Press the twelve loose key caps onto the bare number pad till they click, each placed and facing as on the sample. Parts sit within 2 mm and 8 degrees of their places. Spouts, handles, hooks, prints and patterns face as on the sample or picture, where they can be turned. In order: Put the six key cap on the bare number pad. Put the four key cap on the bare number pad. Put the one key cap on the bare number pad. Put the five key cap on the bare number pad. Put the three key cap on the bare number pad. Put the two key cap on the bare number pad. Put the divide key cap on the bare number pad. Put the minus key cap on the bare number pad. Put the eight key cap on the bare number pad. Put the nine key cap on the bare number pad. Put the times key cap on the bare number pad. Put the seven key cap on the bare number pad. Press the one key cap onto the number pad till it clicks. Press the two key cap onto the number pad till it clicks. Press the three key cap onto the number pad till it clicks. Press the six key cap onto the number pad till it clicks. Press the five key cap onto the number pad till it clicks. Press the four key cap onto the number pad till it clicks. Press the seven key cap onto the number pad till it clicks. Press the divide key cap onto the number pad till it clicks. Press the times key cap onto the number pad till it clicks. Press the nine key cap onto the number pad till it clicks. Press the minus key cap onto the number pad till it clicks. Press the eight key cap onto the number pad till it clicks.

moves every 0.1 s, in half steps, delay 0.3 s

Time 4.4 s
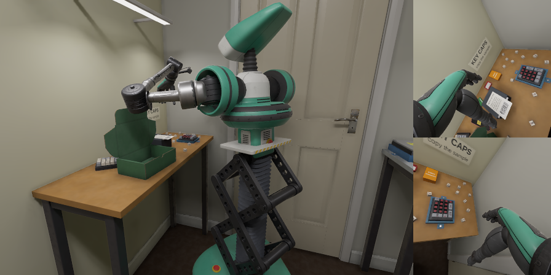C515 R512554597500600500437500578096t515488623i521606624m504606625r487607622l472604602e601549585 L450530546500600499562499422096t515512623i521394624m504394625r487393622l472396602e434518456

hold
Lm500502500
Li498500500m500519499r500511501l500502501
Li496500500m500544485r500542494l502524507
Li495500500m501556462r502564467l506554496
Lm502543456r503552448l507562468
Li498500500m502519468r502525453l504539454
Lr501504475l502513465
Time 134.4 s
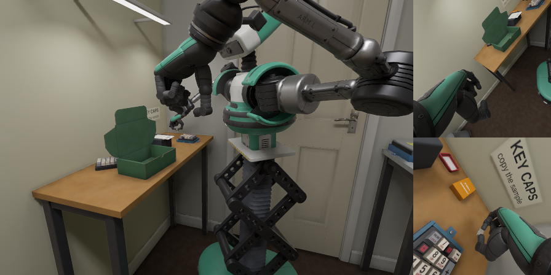C515 R450586611507592539401500516004t518533606i518559608m507545562r490542556l478542551e538491589 L494518343500600500578500438016t517475607i517431608m507457574r490460566l479461560e585503344

R496530501534490498500
R499522498524494498500
R500512500514496499500
R500504500507498499500
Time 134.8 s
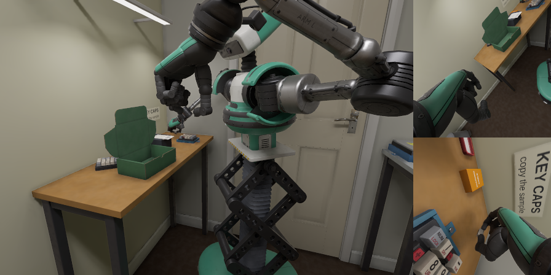C515 R448592614505576565400500508004t518533606i518559608m507545562r490542556l478542551e532498591 L494518343500600500578500438016t517475607i517431608m507457574r490460566l479461560e585503344

hold
Ri502492495r500501500
hold
R500502500
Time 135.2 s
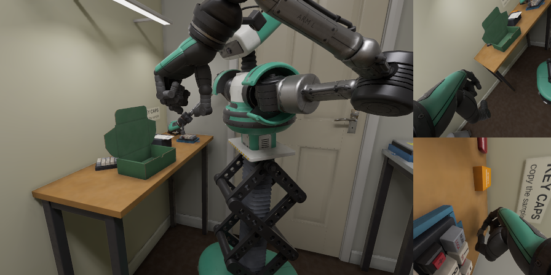C515 R448594614504569572400500505004t518533606i518559608m507545562r490542556l478542551e530500591 L494518343500600500578500438016t517475607i517431608m507457574r490460566l479461560e585503344

R500506500
R500510500
R500510500
R500508500
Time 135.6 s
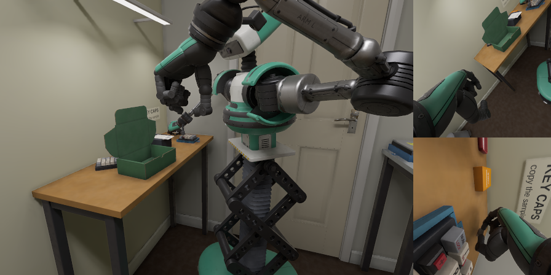C515 R448595614504569572400500505004t518533607i519559608m507545562r490543556l478542551e529500591 L494518343500600500578500438016t517475607i517431608m507457574r490460566l479461560e585503344

R502504499
R500504497
hold
R500502497t500503498i500495497
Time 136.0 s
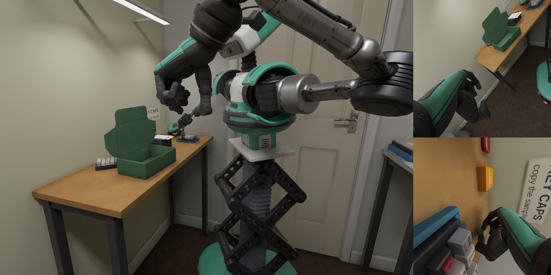C515 R448597614504569572400500505004t518533607i519559608m507545562r490543556l478542551e529501591 L494518343500600500578500438016t517475607i517431608m507457574r490460566l479461560e585503344

Rt500501500i500499500
Rt500499500i500501500
Rt500498500i501502500
Rt500497501i500502500
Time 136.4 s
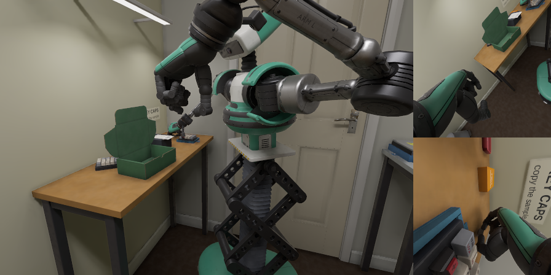C515 R448597614504569572400500505004t518533607i518559608m507545562r490543556l478542551e528502591 L494518343500600500578500438016t517475607i517431608m507457574r490460566l479461560e585503344

Rt500497501i500503500
Rt500494500i499507500m500499503r500499502l500499501
Rt500494500i499508499m500499506r501497503l501497503
Rt500496499r500498506l500499504
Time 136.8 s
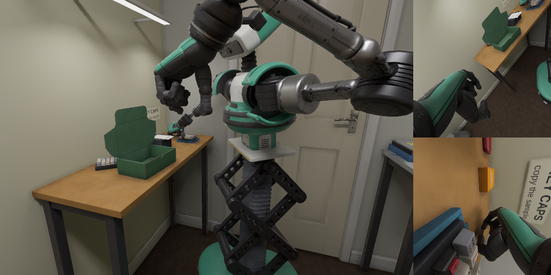C515 R448597614504569572400500505008t518530607i519561609m507545562r490543556l478542551e528502591 L494518343500600500578500438016t517475607i517431608m507457574r490460566l479461560e585503344

Rm500500506r500499504l501499503
R499498498m500500506r500500503l501500506
R499492496i499500500m500499505r500500502
R500484490r500500502
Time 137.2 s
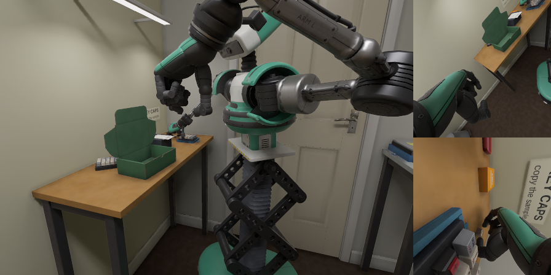C515 R448597614504569572400500505017t518524607i518569608m506544568r490540560l478540554e528502591 L494518343500600500578500438016t517475607i517431608m507457574r490460566l479461560e585503344

R500476487m500500502r500500502
R500476487496502501500r500500502
R500484497480504501500r500500502
R501492507463506502500r500500502
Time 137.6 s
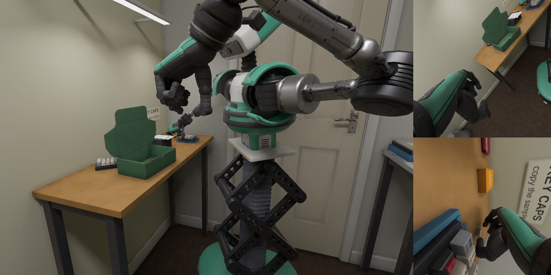C515 R448595612504569572400500505017t518524607i517569608m507543573r490540563l479539559e529500591 L494518343500600500578500438016t517475607i517431608m507457574r490460566l479461560e585503344

R501494514454508504500
R501494514453510505500
R501494514453510505500
R501494514453510505500
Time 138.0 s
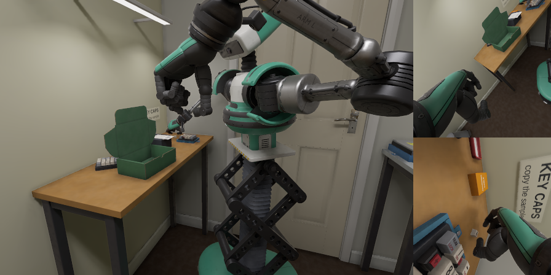C515 R448593612505580559400500508017t518524607i517569608m506544575r490540566l479539559e533496591 L494518343500600500578500438016t517475607i517431608m507457574r490460566l479461560e585503344

R503496513454508507500
R502496512459508507500
R499498508471506506500e471470490
R499498506480504504500
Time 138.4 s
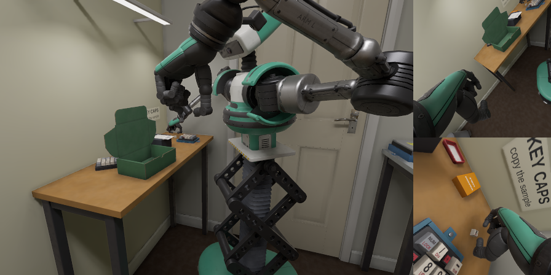C515 R448592613505595530401501515017t518524607i517569608m506544575r490540566l479539559e534491589 L494518343500600500578500438016t517475607i517431608m507457574r490460566l479461560e585503344

R500498503488502505500
hold
hold
hold
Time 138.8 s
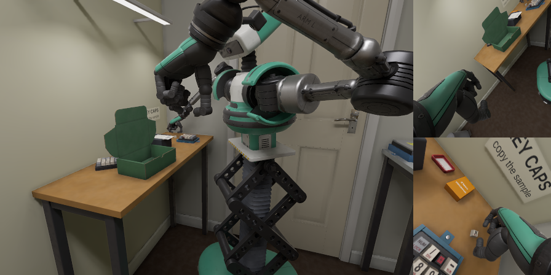C515 R448592614503599512402500519017t518524607i517569608m506544575r490540566l479539559e528485587 L494518343500600500578500438016t517475607i517431608m507457574r490460566l479461560e585503344

hold
hold
R500488500
R500478503499500498500
R502482506496494498500
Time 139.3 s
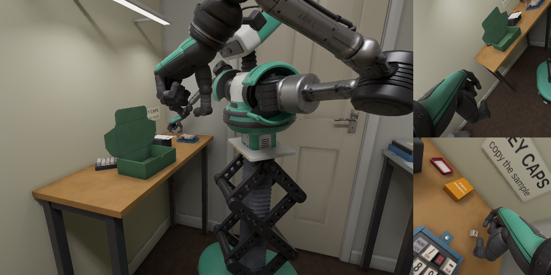C515 R448592614501599511402499519017t518524607i517569608m506544575r490540566l479539559e528485587 L494518343500600500578500438016t517475607i517431608m507457574r490460566l479461560e585503344

R501498504492484499500e546554519
R498508501488476502500
R497510500488474502500
R497510500491476502500
